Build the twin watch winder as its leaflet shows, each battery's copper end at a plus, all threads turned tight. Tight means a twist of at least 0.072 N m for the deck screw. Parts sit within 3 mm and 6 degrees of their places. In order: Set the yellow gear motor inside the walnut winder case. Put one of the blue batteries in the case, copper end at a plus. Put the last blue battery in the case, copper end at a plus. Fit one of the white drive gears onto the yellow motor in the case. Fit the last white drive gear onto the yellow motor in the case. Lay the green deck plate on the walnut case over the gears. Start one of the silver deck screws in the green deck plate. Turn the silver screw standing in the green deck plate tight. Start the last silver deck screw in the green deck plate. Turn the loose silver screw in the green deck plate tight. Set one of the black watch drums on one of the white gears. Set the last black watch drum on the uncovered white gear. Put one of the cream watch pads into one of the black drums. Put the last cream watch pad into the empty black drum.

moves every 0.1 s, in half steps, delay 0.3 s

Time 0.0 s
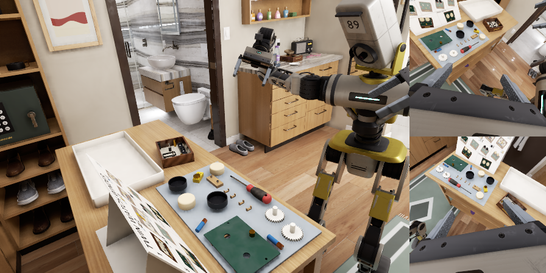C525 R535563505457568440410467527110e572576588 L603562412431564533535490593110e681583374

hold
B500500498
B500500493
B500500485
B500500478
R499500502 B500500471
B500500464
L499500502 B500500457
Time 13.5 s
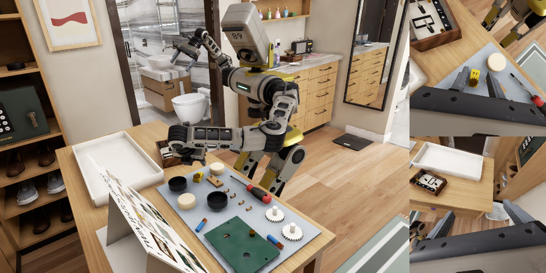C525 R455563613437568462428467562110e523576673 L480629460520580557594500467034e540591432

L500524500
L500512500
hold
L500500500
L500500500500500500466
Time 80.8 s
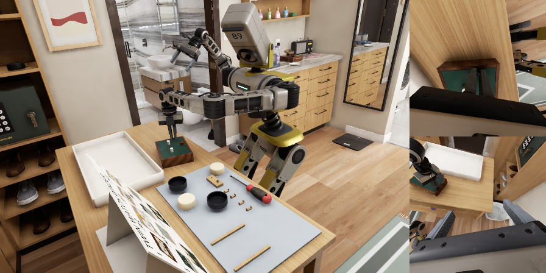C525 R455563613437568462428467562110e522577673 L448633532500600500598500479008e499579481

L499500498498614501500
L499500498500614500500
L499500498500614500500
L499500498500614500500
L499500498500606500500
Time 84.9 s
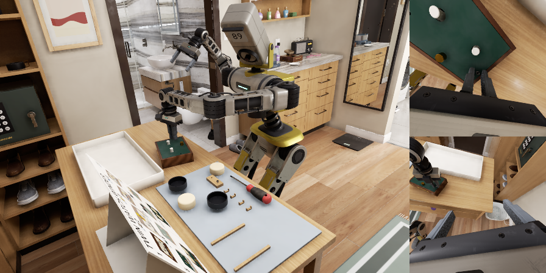C525 R455563613437568462428467562110e522577673 L448633531500600500418500558016e499578480

L500500500502438499500
L500500500502478499500
hold
L500500500500508500500
L500500500500550500500
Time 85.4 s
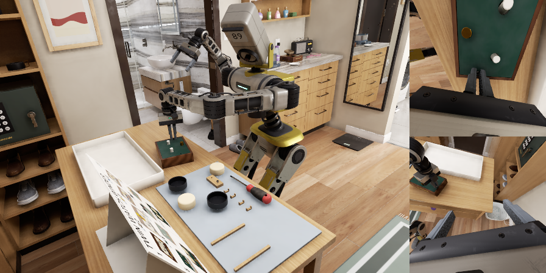C525 R455563613437568462428467562110e522577673 L448633531500600500401500483008e499579480

L500500500500594500500
L500502500500614500500
L500502500498616501500
L500502500498616501500
L500502500500618500500
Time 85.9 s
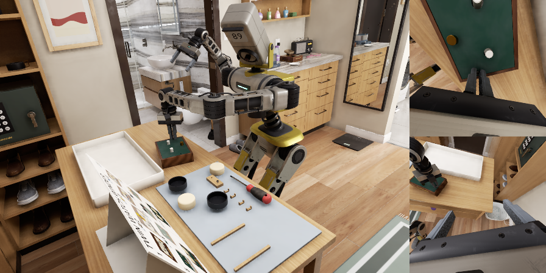C525 R455563613437568462428467562110e522577673 L448633531500600500405500530008e499579480

L500502500500618500500
L500502500500618500500
L502502499500618500500
L502502499500616500500
L502502499500616500500
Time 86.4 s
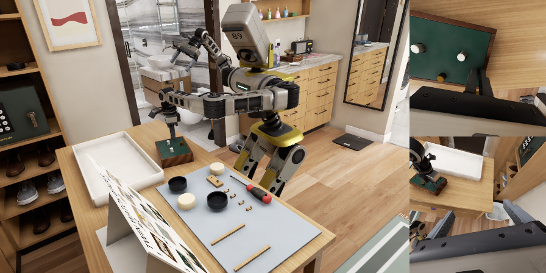C525 R455563613437568462428467562110e522577673 L447633531500600500496500600008e499578481

L502502499499618498500
L502502499499618498500
L502502499500616500500
L502502499500616500500
L500502497500618500500
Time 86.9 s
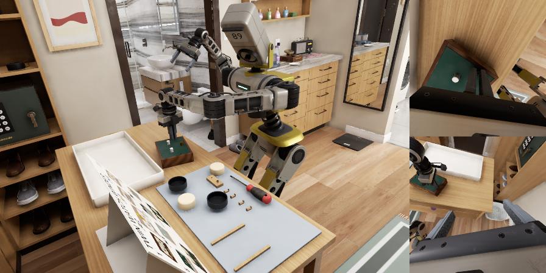C525 R455563613437568462428467562110e522577673 L448633531500600500582500557008e499578481

L500502497500618500500
L500502497498616501500
L499502498498616501500
L499502498499618498500
L499502498499618498500
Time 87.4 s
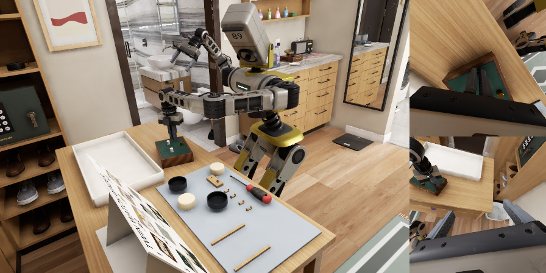C525 R455563613437568462428467562110e522577673 L448633531500600501588500452008e499579480

L499502498500616500500
L499502498500616500500
L499502498498610501500
L499502498500568503500
L500502500500524500500
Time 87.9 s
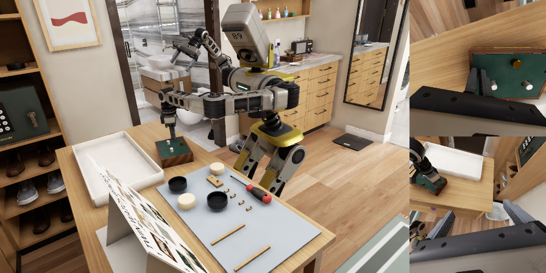C525 R455563613437568462428467562110e522577673 L448633531501600500496500400008e499578481

hold
hold
L500502500500498500510
L500502500500498500508
hold
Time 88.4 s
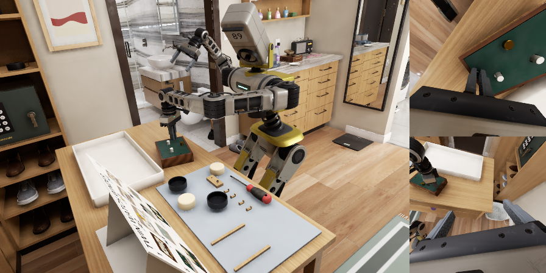C525 R455563613437568462428467562110e522577673 L448633531500600500456500410008e499578481

hold
L500498500500492500500
L500498500500456500500
L500500500500414500500
L500500500500396500500
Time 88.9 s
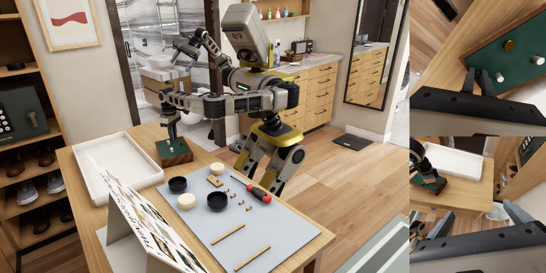C525 R455563613437568462428467562110e522577673 L448633531500600500457500410016e499579481

L500500500500392500500
L500500500500392500500
L500500500500392500500
L499500498500392500500
L499500498500392500500
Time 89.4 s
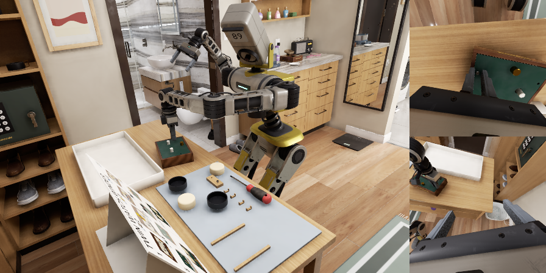C525 R455563613437568462428467562110e522577673 L448633531501600500548500412016e499578481

L500500500500392500500
L500500500498392501500e498506501
L500500500498392501500
L501500502500392500500
L500500503501392502500
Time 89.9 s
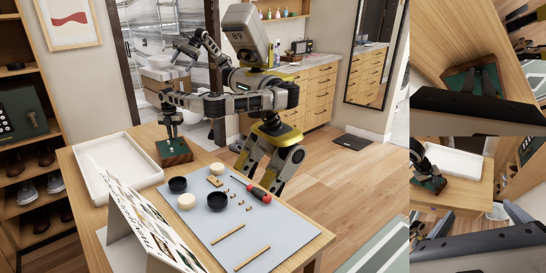C525 R455563613437568462428467562110e522577673 L448633531500600500599500485016e499578481

L498500501501392502500
L500500500500392500500
L500500500500392500500
L500500500500392500500
L500500500500392500500
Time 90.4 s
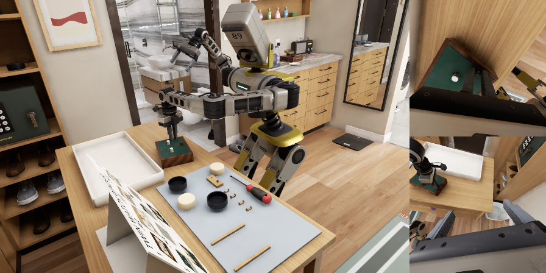C525 R455563613437568462428467562110e522577673 L448633531500600500564500577016e499579480

L500500500500392500500
L500500500500392500500
L500500500500392500500
L500500500500392500500
L500500500500392500500
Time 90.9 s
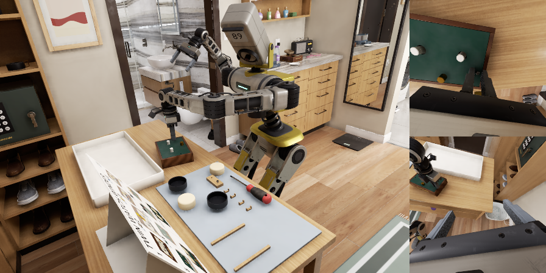C525 R455563613437568462428467562110e522577673 L448633531500600500467500595016e499579481

L500500500500392500500
L500500500500392500500
L500500500500398500484
L500500500500436500500
hold
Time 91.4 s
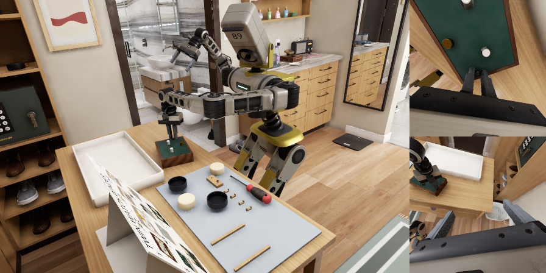C525 R455563613437568462428467562110e522577673 L448633531500600500402500521016e499578481

hold
L500500500500508500500
L500500500500550500500
L500500500500594500500
L500500500500612500500
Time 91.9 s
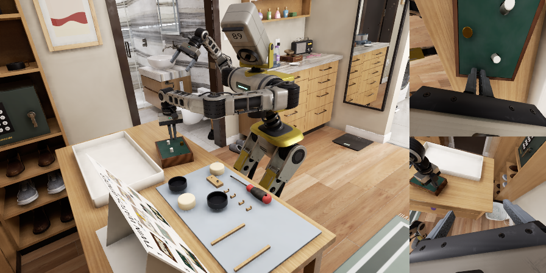C525 R455563613437568462428467562110e522577673 L448633531500600500401500485007e499578481

L500500500500616500500
L500500500500618500500
L500500500500618500500
L500500500500618500500
L500500500500616500500
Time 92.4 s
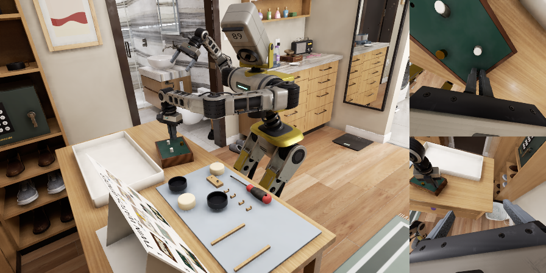C525 R455563613437568462428467562110e522577673 L448633531500600500426500568007e499578481

L500500500500616500500
L500500500500618500500
L500500500500618500500
L500500500500616500500
L500500500500616500500
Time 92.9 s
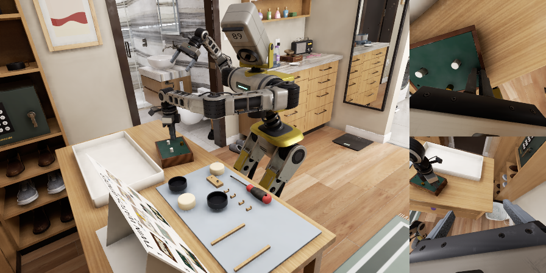C525 R455563613437568462428467562110e522577673 L448633531500600500539500592007e499578481

L500500500500618500500
L500500500500618500500
L500500500500616500500
L500500500500616500500
L500500500500618500500
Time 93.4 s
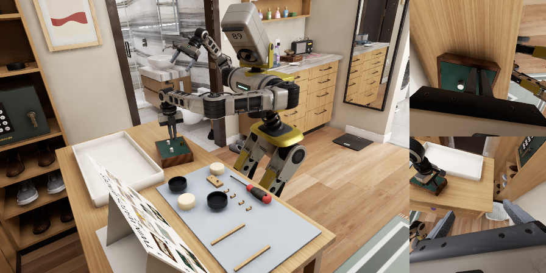C525 R455563613437568462428467562110e522577673 L448633531500600500599500517007e499578480

L500500500500618500500
L500500500500618500500
L500500500500618500500
L500500500498616501500
L500500500498616501500
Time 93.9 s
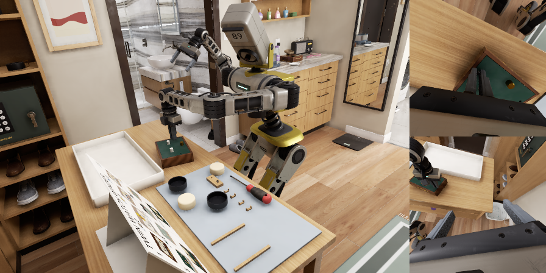C525 R455563613437568462428467562110e522577673 L448633531500600501549500413007e499578480

L500502500500610500500
L500502500499568498500
L500500500499524498500
L500500500500504500500
hold
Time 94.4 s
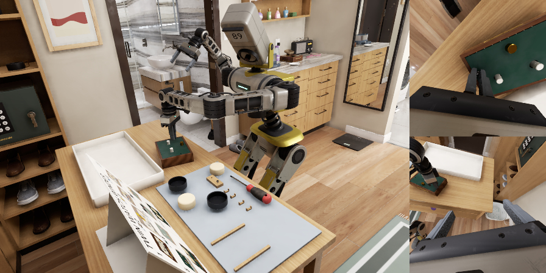C525 R455563613437568462428467562110e522577673 L448633531500600500460500408007e499578480

hold
L500500500500500500510
L500500500500500500509
hold
L500502500
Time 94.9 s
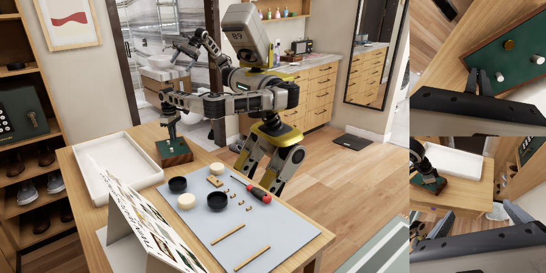C525 R455563613437568462428467562110e522577673 L448633531500600500456500410007e499578481

L500500500500492500500
L500500500500450500500
L500500500500406500500
L500500500500386500500
L500500500500384500500
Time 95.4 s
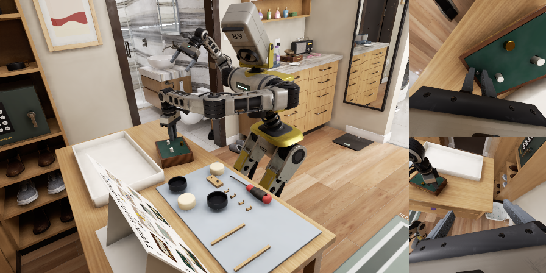C525 R455563613437568462428467562110e522577673 L448633531500600500463500407016e499578481

L500500500500384500500
L500500500500382500500
L500500500500382500500
L500500500500382500500e500508497
L499498498500382500500
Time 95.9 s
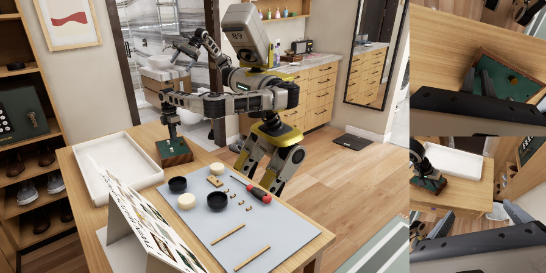C525 R455563613437568462428467562110e522577673 L448633531500600500563500423016e499578481

L500500500500384500500
L500500500500384500500
L500500500500382500500
L500500500500382500500
L500500500500384500500
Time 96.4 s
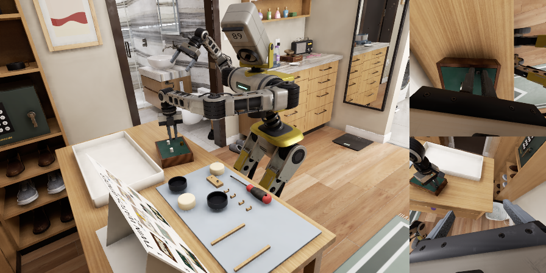C525 R455563613437568462428467562110e522577673 L448633531500600500594500533016e499579481

L500500500500384500500
L500500500500382500500
L500500500500382500500
L500500500500384500500
L500500500500384500500
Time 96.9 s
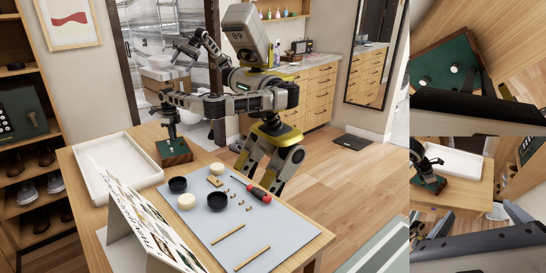C525 R455563613437568462428467562110e522577673 L448633531500600500523500597016e499579481

L500500500500382500500
L500500500500382500500
L500500500500382500500
L500500500500384500500
L500500500500392500484
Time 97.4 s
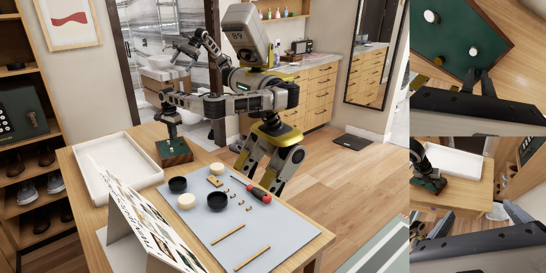C525 R455563613437568462428467562110e522577673 L448633531500600500416500554016e499579480

L500500500499432498500
L500500500500476500500
hold
L500500500500508500500
L500500500500550500500
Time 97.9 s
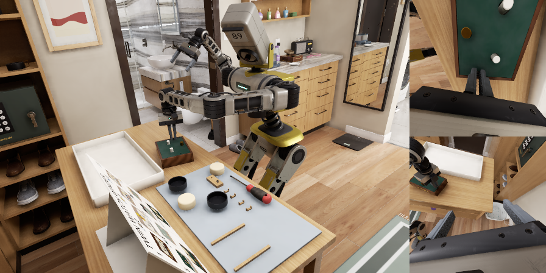C525 R455563613437568462428467562110e522577673 L448633531500600500401500483007e499578481

L500500500500594500500
L500500500500614500500
L500500500500616500500
L500500500500616500500
L503500500500618500500
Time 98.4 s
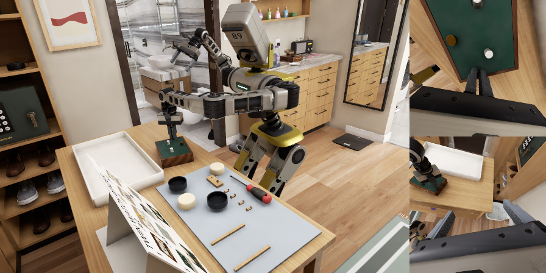C525 R455563613437568462428467562110e522577673 L447633531500600500405500530007e499578480

L503500500500618500500
L502500499500616500500
L500500500500616500500
L500500500498618501500
L500500500498618501500
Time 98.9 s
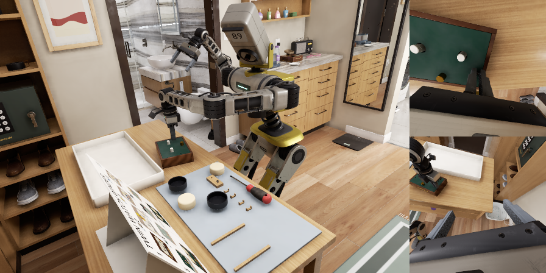C525 R455563613437568462428467562110e522576673 L448633531500600500484500599007e499578480

L500500500500618500500
L500500497500616500500
L500500497500616500500
L499500498500618500500
L499500498500618500500
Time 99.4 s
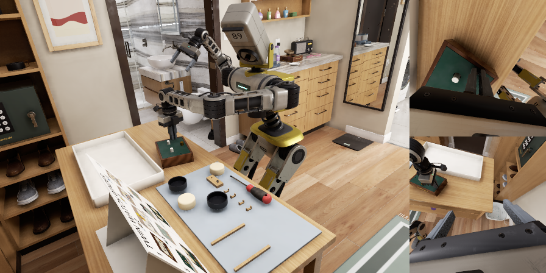C525 R455563613437568462428467562110e522577673 L448633531500600500582500558007e499578480

L499500498498616501500
L499500498498616501500
L499500498498618501500
L499500498500618500500
L499500498500616500500
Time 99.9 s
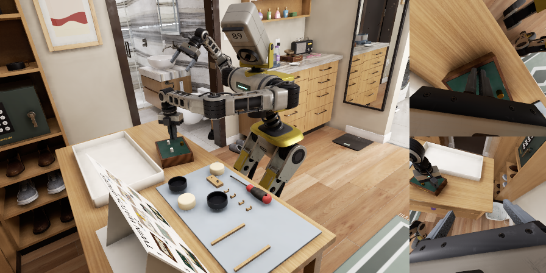C525 R455563613437568462428467562110e522577673 L448633531500600500582500443007e499578480

L499500498500616500500
L499500498498618501500
L499500498498610501500
L499500498500568500500
hold
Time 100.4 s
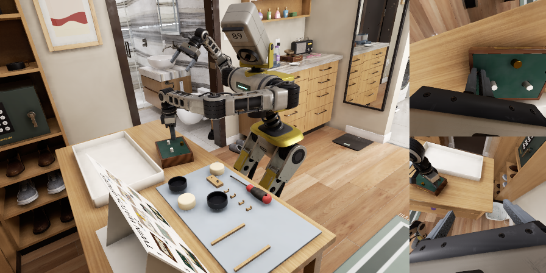C525 R455563613437568462428467562110e522577673 L448633531500600500496500400007e499578480

hold
hold
L498500501500500500510
L498500501500500500509
L500500500
hold
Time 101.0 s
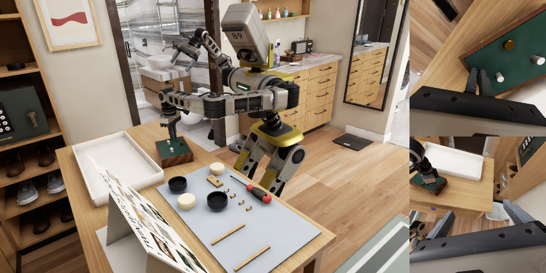C525 R455563613437568462428467562110e522576673 L448633531500600500456500410007e499578480

L500500500500472500500
L500500500500426500500
L500500500500394500500
L500500500500384500500
L500500500500384500500
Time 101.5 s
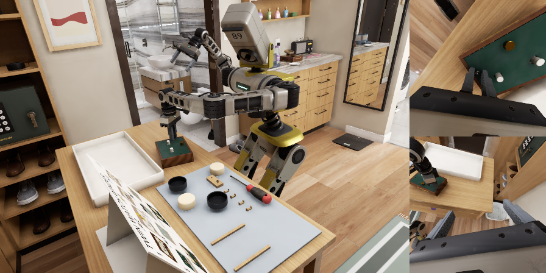C525 R455563613437568462428467562110e522577673 L447633531500600500471500404016e499578481

L500500500500384500500
L500500500500382500500
L500500500500382500500e498506501
L500500500500382500500
L501500502500382500500
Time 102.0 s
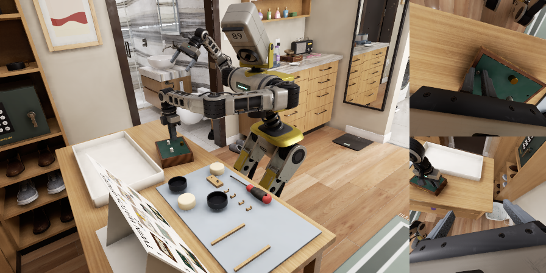C525 R455563613437568462428467562110e522577673 L448633531500600500572500430016e499578480

L501500502500384500500
L500500500500384500500
L500500500500410500484
L500500500500456500500
hold
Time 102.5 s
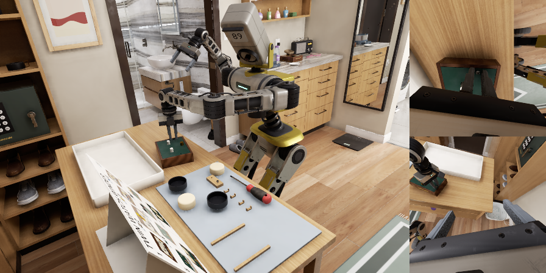C525 R455563613437568462428467562110e522577673 L448633531500600500597500523016e499579481

hold
L500500500500528500500
L500500500500574500500
L500500500500606500500
L500500500500616500500
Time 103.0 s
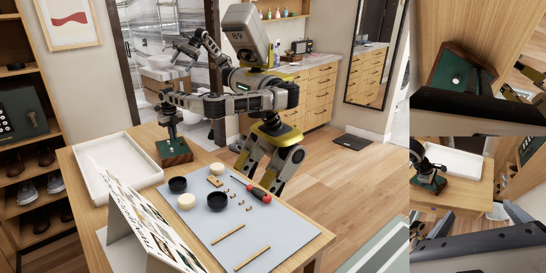C525 R455563613437568462428467562110e522577673 L448633531500600500581500558007e499579481

L500500500500616500500
L500500500500616500500
L500500500500618500500
L500500500500618500500
L500500500500618500500
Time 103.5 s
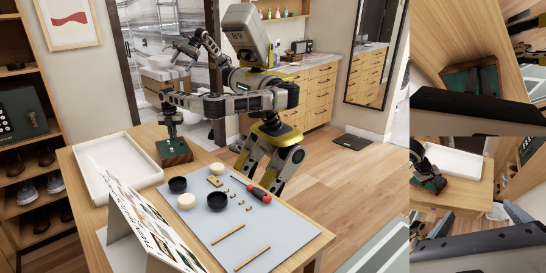C525 R455563613437568462428467562110e522577673 L448633531500600500593500463007e499579481

L500500500500616500500
L500500500500616500500
L500500500500618500500
L500500500499592498500
L500500500499544498500
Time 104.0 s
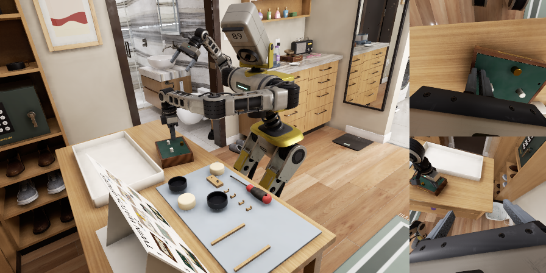C525 R455563613437568462428467562110e522577673 L448633531500600500518500402007e499579480

L500500500500510500500
hold
hold
L500500500500500500510
L500500500500500500509
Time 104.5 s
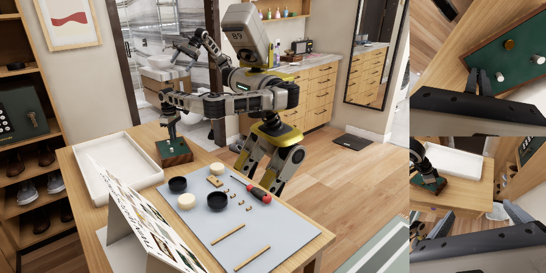C525 R455563613437568462428467562110e522577673 L448633531500600500456500410007e499579481

hold
hold
L500500500500474500500
L500500500500428500500
L500500500500396500500
L500500500500386500500
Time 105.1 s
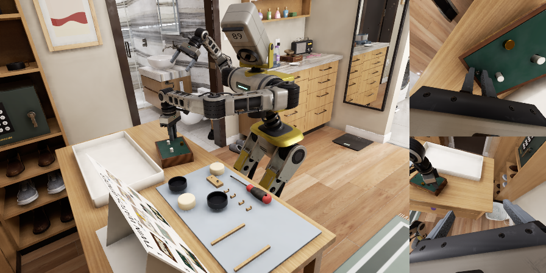C525 R455563613437568462428467562110e522577673 L448633531500600500458500409016e499579481

L502500499500386500500
L502500499500386500500
L500500500500384500500
L498500501500384500500
L500500500500386500500
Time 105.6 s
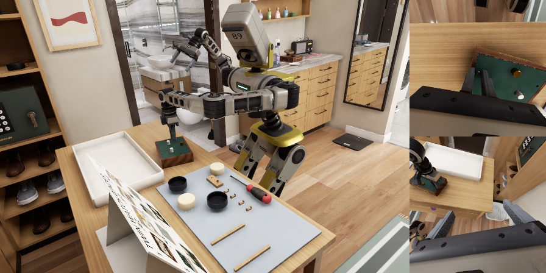C525 R455563613437568462428467562110e522577673 L448633531500600500543500410016e499578481

L500498500500386500500e498504501
L499498498500384500500
L500500500500384500500
L500502500500386500500
L500500500500386500500
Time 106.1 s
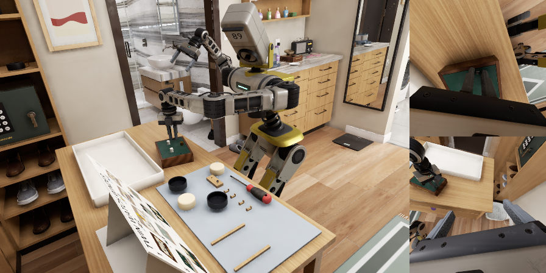C525 R455563613437568462428467562110e522577673 L448633531500600500600500497016e499578481

L500500500500412500484
L500500500500458500500
hold
hold
L500500500500522500500
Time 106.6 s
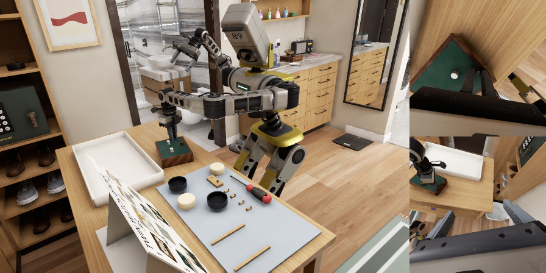C525 R455563613437568462428467562110e522577673 L448633531500600500553500585008e499579481

L500500500500564500500
L500500500500592500500
L500500500500600500500
L500500500500602500500
L500500500500602500500
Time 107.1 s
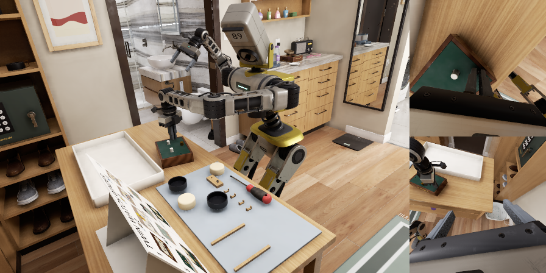C525 R455563613437568462428467562110e522577673 L448633531500600500569500572007e499579481

L500500500500602500500
L500500500500602500500
L500500500500602500500
L500500500500602500500
L500500500500602500500
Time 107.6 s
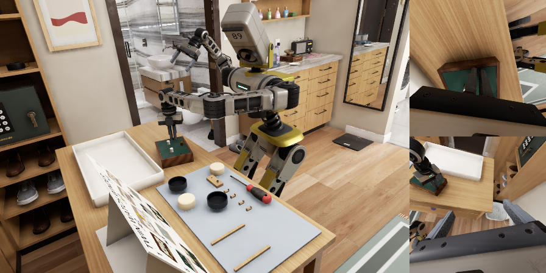C525 R455563613437568462428467562110e522577673 L448633531500600500597500475007e499578481

L500500500500602500500
L500500500500602500500
L500500500500602500500
L500500500500594500500
L500500500500578500500
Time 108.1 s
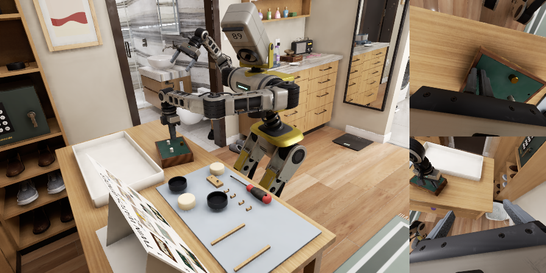C525 R455563613437568462428467562110e522577673 L448633531500600500534500406008e499578481

L500500500500560500500
L500500500500542500500
L500500500500524500500
L500500500500510500500
hold
